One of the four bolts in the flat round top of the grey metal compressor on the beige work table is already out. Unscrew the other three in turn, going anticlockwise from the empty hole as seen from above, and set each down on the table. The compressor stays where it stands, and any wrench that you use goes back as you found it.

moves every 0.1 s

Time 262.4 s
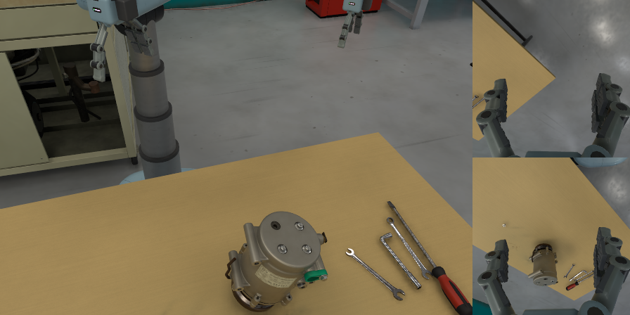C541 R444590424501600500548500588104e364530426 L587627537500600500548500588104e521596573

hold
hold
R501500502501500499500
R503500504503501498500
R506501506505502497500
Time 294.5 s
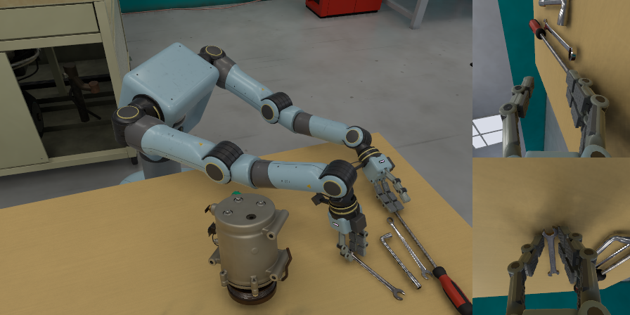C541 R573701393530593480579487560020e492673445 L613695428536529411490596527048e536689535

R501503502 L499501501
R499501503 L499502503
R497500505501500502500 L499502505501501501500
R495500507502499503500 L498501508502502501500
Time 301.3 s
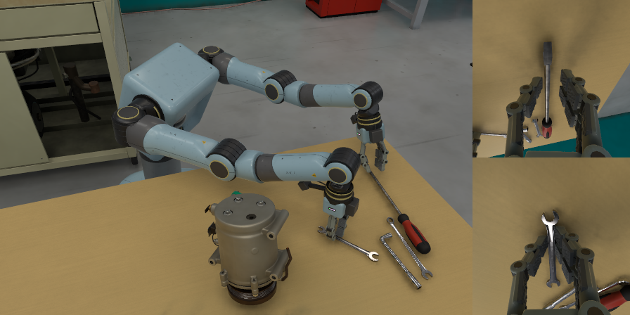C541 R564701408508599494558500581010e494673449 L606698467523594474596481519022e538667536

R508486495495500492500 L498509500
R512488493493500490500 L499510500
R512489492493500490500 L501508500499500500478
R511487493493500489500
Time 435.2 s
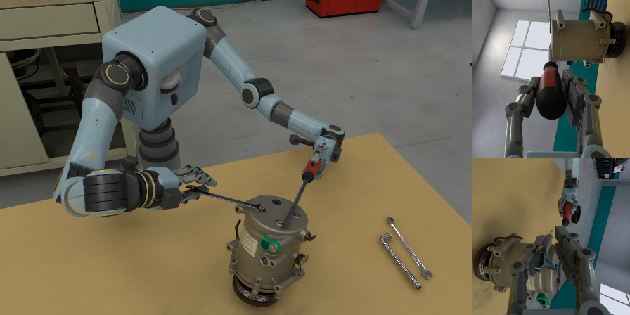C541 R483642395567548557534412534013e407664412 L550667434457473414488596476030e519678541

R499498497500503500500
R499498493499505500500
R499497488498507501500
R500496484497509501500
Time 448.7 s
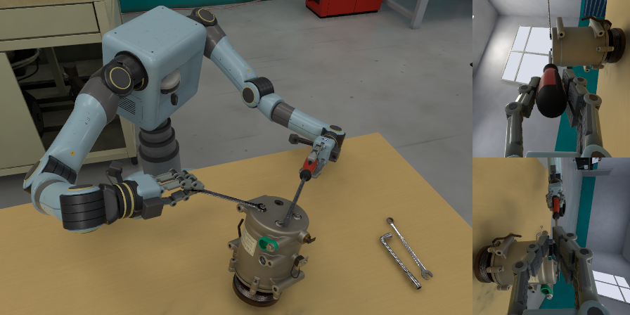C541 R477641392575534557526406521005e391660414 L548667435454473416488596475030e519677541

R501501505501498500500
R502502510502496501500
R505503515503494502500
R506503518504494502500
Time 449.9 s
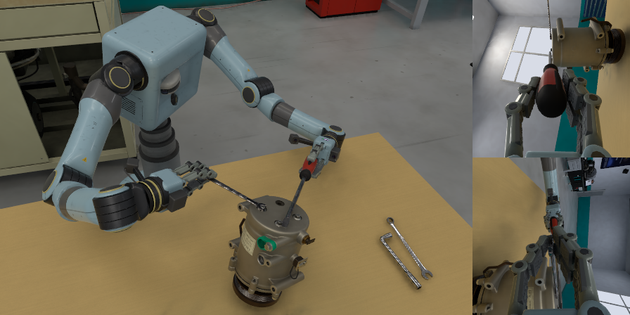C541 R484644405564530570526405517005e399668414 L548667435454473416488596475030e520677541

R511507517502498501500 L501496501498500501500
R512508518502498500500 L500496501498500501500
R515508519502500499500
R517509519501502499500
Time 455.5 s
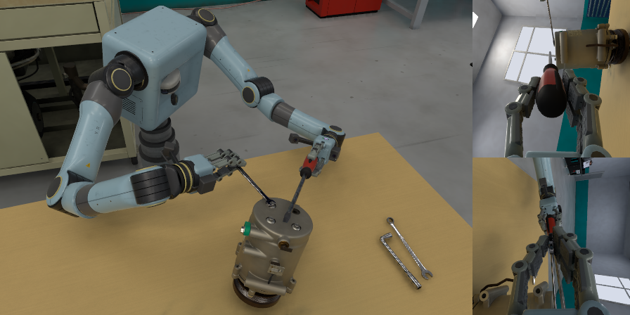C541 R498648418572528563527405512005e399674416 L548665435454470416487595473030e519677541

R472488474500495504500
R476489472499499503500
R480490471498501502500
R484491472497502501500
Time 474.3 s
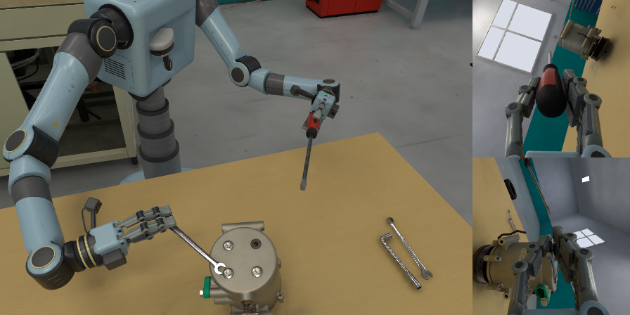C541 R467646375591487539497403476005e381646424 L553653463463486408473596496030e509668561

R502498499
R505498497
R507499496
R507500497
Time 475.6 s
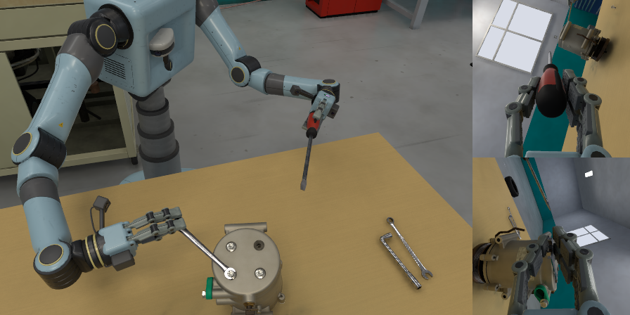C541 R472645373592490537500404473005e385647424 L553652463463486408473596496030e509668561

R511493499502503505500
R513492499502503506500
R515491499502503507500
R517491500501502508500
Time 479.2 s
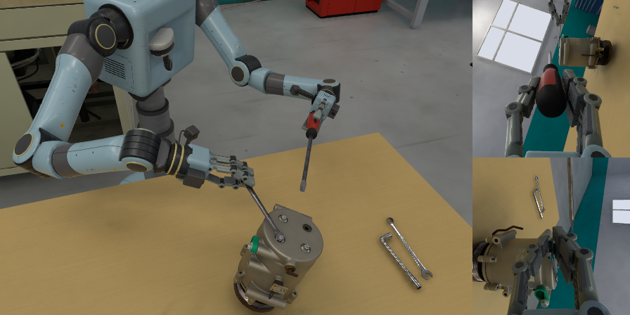C541 R507641397592540504540408498005e386648424 L552650460463485408472596496030e509666559

R512505514495511500500 L498495491501500500500
R513506514495512500500 L498497491
R514506514495513499500 L498498491
R516506512495513499500 L498500491
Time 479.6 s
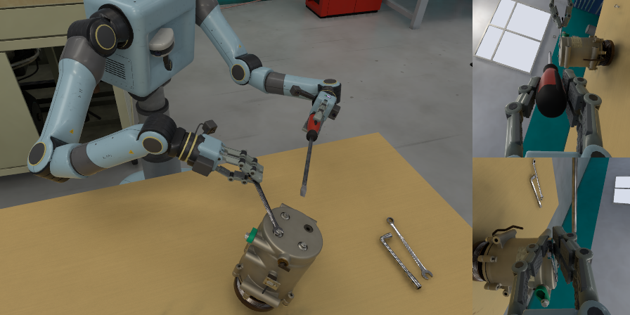C541 R512644403591539484539408498005e391658429 L551649456463487408472596497030e510663557

R516506511495513499500 L498501490
R516506509495513499500 L498502490
R515506508495513500500 L498504491
R515505505496512500500 L498504492
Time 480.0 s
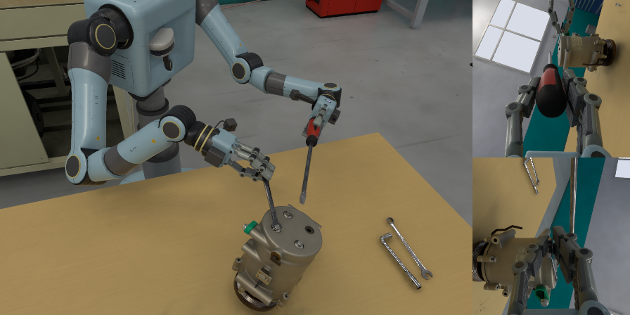C541 R517646406587536467537407497005e406674441 L551650452463487408472596497030e510661555

R514504504497511500500 L498504493501500500500
R513504503497510500500 L499504493
R512504503498508500500 L499505494
R510504502498507500500 L499503495
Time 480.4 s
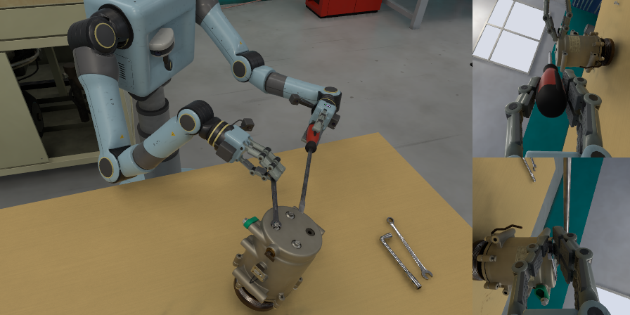C541 R523647407581533452536407496005e420682454 L550652449463487408473596498030e511658553

R508503501498505500500 L499502497
R505502501499504500500 L499501497
R503501501
hold
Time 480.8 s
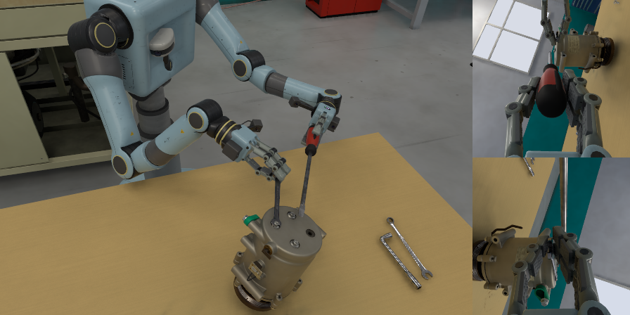C541 R526648407577532445536407495005e426684460 L550654447463487408472596498030e511657552

hold
hold
L500500501
hold
L501501501
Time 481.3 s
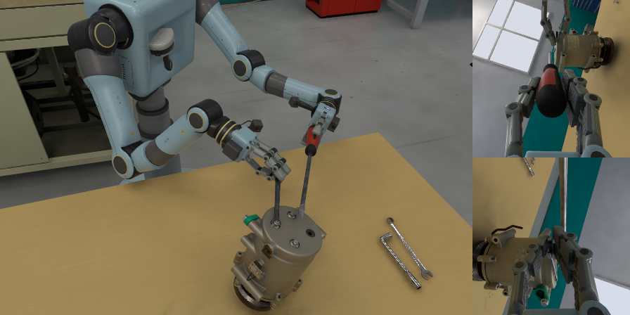C541 R526648407577532445536407495005e426684460 L550654448463488408473596498030e511657552

hold
hold
hold
L498500497
L497502494500501501500
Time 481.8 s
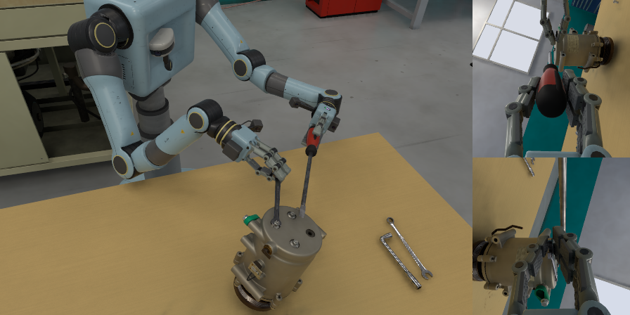C541 R526648407577532445536407495005e426684460 L550654447463488408473596498030e512657552

L496504493501501501500
L496505494
R497498501501498500500 L496505496
R494495501503496500500 L497504498
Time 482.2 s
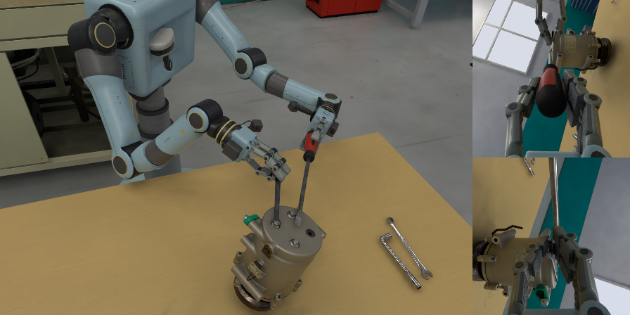C541 R525648407578532446536407495005e426684460 L549657445462488408472596499030e512655551

R489494501504492500500
R487493502504491500500
R489495504502492500500
R493497507501495500500
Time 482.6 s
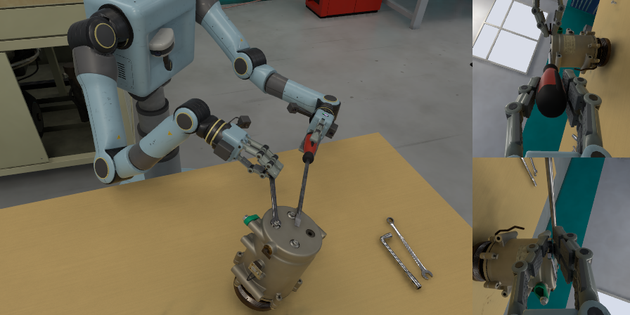C541 R522646408582535455536407495005e416680449 L549657445462488408472596499030e512655551

R496498509
R496497510501499500500
R494495509501497500500
R491494507501494500500
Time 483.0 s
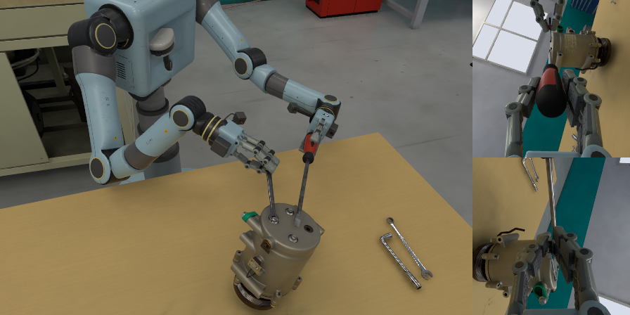C541 R520646412584536459537407495005e414679448 L549657445462488408472596499030e512655551

R487493502502491500500
R483492499503488501500
R478491496504485501500
R475490495505483501500
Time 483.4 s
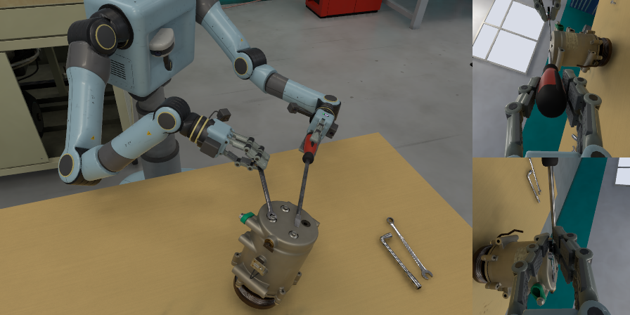C541 R514643412589538475538408497005e397667435 L549657445462488408472596500030e512655551

R473490493505481501500
R472489491505481501500
R474490488505482501500
R476490485505483501500
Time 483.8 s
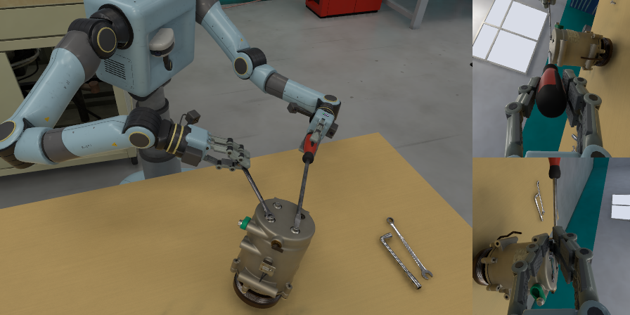C541 R503640409591540503540408500005e375636423 L549657445462488408472596500030e512655551

R478491483505484500500
R477491480506482500500
R477491479506481500500
R479492479506481500500
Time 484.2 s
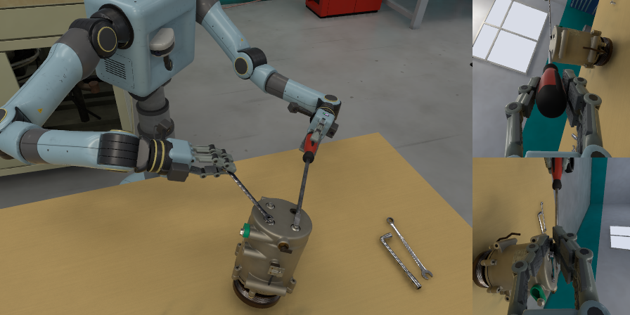C541 R494637402587539530540409503005e376633421 L549657445462488408472596499030e512655551

R482493482505482501500 L499499499
R486495485505484501500
R489496487504486501500
R492498489503490500500 L499498500
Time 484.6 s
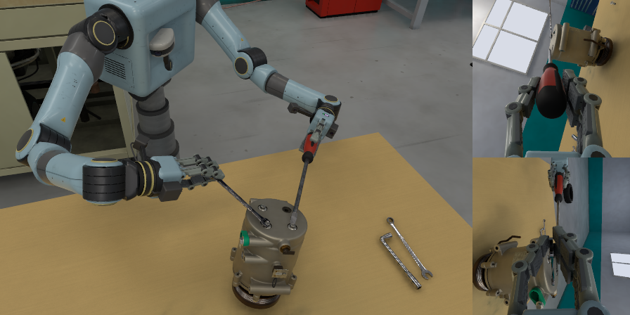C541 R488635395578537551540408505005e392642420 L549657445462488408472596499030e512654551

R494499493502493500500
R497500497501496500500
R498500499 L499499499
hold
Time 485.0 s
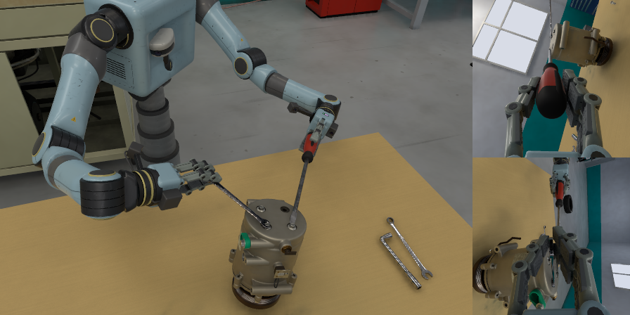C541 R487635393574536557539408506005e399643420 L549657445462488408472596499030e512655551

hold
R499500500 L499499500
R499501501499499500500 L500499500
R500502502498499499500 L501500501
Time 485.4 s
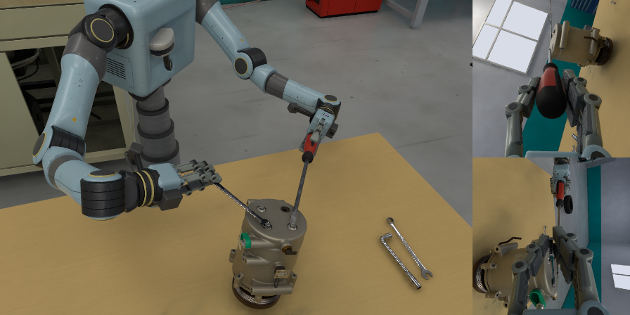C541 R487635393574536557539408507005e399643420 L549657445462488408472596499030e512655551

R500504503498499498500 L502500502
R500505503497499497500 L502500502
R500505503497499497500 L502500502
R501506503497499497500 L502500502
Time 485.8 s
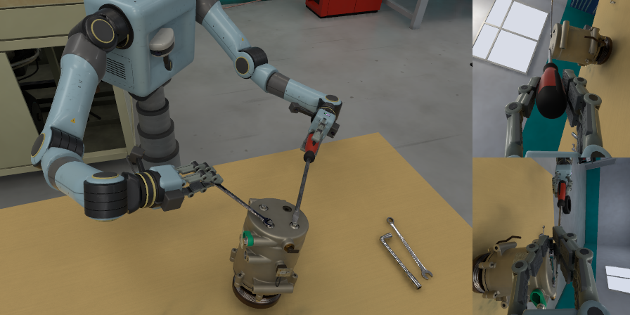C541 R487637394574536557536407512005e398644420 L550658446462488408472596499030e513654551

R501506503497499497500 L502500503
R501506503497499497500 L502500503
R500506503497500497500 L502500502
R501505503497500497500 L503500503
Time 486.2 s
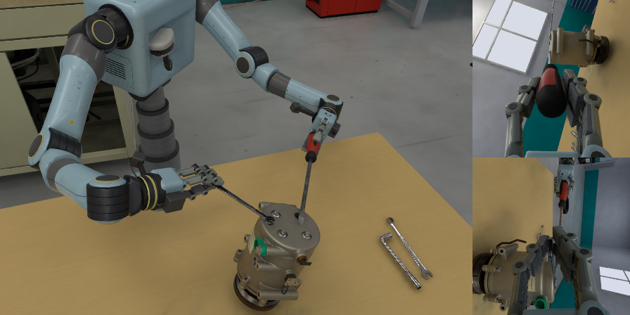C541 R488640395576535556531406516005e396645421 L551658447462488408472596500030e514654552

R501504503497499498500 L503500503
R501503502498499499500 L502500503
R500503501
R499501501500500500500
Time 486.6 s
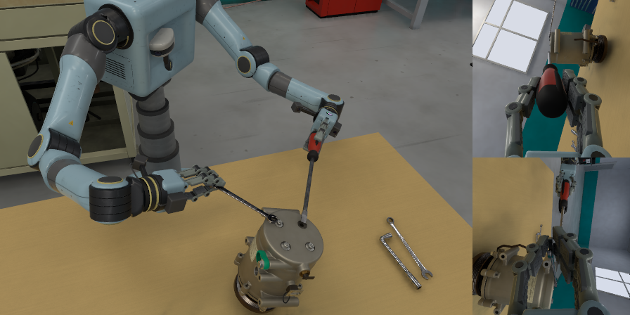C541 R489641396576535555529406519005e395646421 L552659448462488408472596499030e515654552

R499500501 L499499501
hold
hold
L500499500
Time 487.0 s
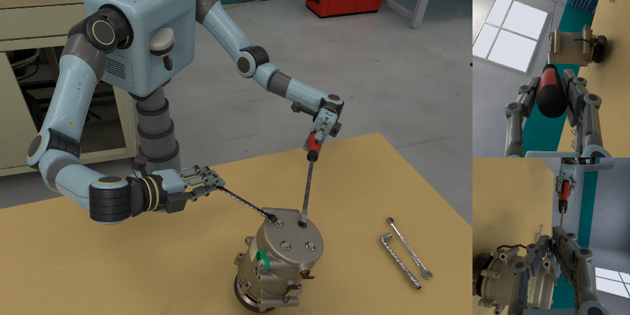C541 R488642396576535555529406519005e395646421 L552659448462488408472596499030e514654552

hold
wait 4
L499499500
L499498500
hold
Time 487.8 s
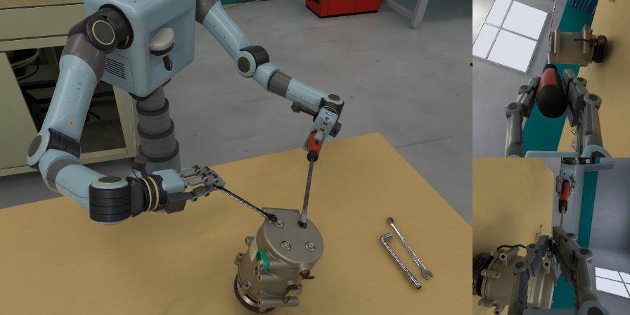C541 R488642396576535555529406519005e395646421 L552659448462488408472596499030e514654552

hold
hold
R501493500502500501500
R502487500505500503500
R503484497506500504500
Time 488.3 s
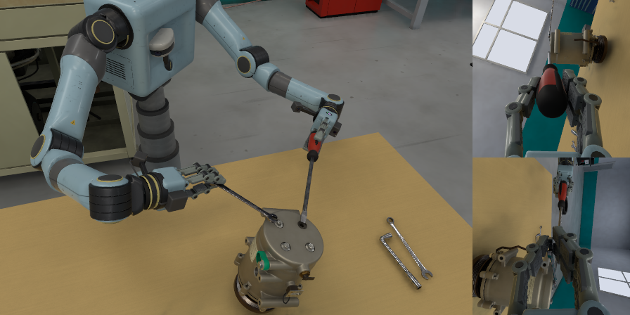C541 R489639396575534556531406516005e397646421 L552658447462488408472596500030e514654552

R504487494505500503500
R504489489505500502500
R504492486505501503500
R503492484505501503500
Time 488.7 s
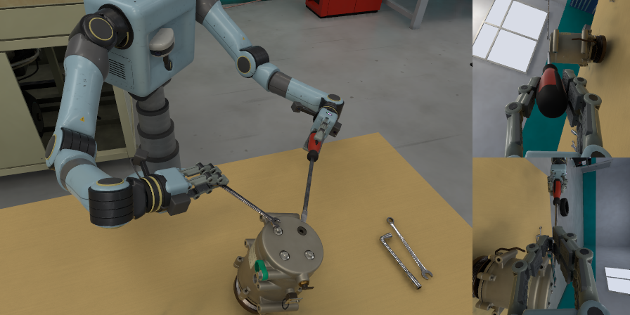C541 R490635391574533559536407508005e406644420 L552658447462488408472596500030e514654552

R504493483505501504500
R503495483505500504500
R503497485504500503500
R501501488503501502500
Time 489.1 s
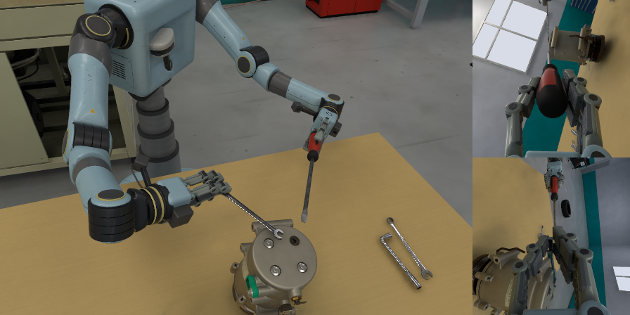C541 R491633384572532561540408501005e416638419 L552659448462488408472596500030e514654552

R500504492
R499504496
R500501499499500500500
hold
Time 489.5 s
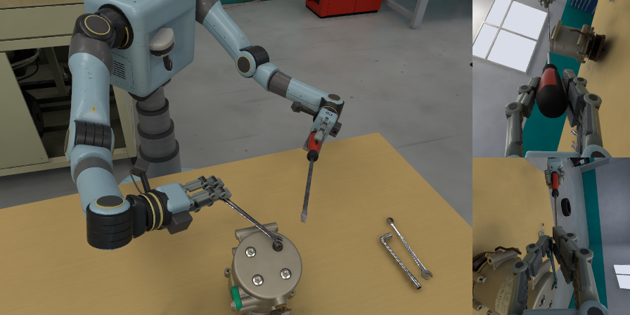C541 R491635382573532561540408501005e418636418 L552658448462488408472596500030e514654552

hold
hold
R499500501501500499500 L499498502
R498500501502501498500 L499496504499500500500
R497501501503502497500 L499494506
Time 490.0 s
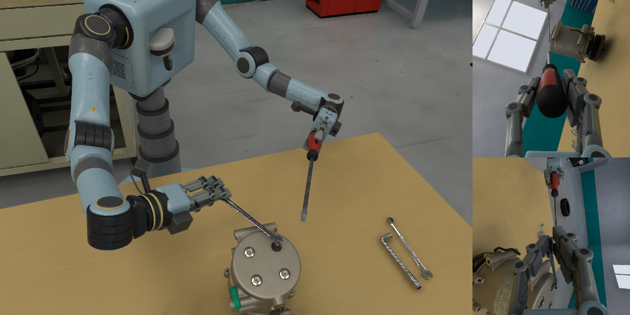C541 R491635382573531561539408500005e418636418 L552658448462488408472596500030e514655553

R496501501504503496500 L499492508498500500500
R496502501505504495500 L499491510497500500500
R495502502506505494500 L499490510
R495502503506505493500 L499490510497500499500
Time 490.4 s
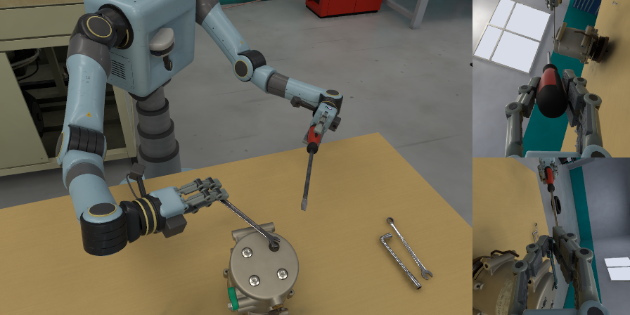C541 R490636383578522558532406492005e411641419 L552655451462486409472596497030e512659555

R495502503506505492500 L499491509
R495502503506505492500 L500492508498499500500
R495503504506505492500 L500494505
R495503504506505492500 L500496503
